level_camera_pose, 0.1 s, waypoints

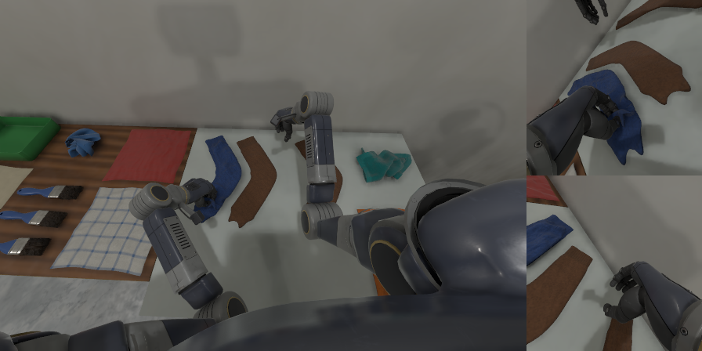R 74 530 529, -1 100 2, -42 -2 91, 36, tips 15 21 124, 21 72 125, 4 72 125, -13 73 122, -27 75 109. L -189 615 289, 1 100 2, -49 2 -87, 0, tips 17 -46 120, 21 -61 125, 4 -60 125, -13 -57 122, -28 -59 109. Base. Head -17 57. Camera 1432, 0 84 54, 100 0 0
R519633382499600502458498591036t500500500i500500500m500500500r500500500l500500500 L453654322501600502451502413000t500500500i500500500m500500500r500500500l500500500 B500500500 E500500

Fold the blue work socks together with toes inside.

R519633382499600501458499591036m500500501 L453654322501600501451502413000t502479489i499516494m500507497r500502500l500501500 B499500500
